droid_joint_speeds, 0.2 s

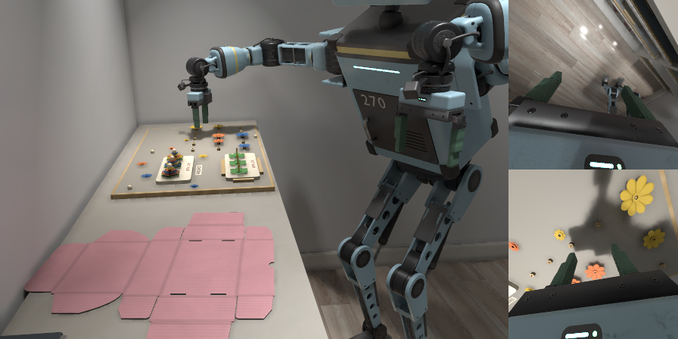R joints 112 88 -90 83 -89 84 -133, 407 -641 72, 0 1 -100, -80 -60 0, 63. L joints 0 121 29 109 115 -79 32, 450 394 214, 0 0 -100, 0 -100 0, 110. Torso joints 387. Base. Camera 1199 937 491, -52 -79 -33, -83 55 -2

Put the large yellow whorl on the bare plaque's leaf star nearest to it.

[-0.12, -0.03, 0.08, -0.82, 0.10, -0.01, -0.86, 0.42, 0.00, 0.00, 0.00, 0.00, 0.00, 0.00, 0.00, 0.00, 0.000, 0.000, 0.000, 0.00]
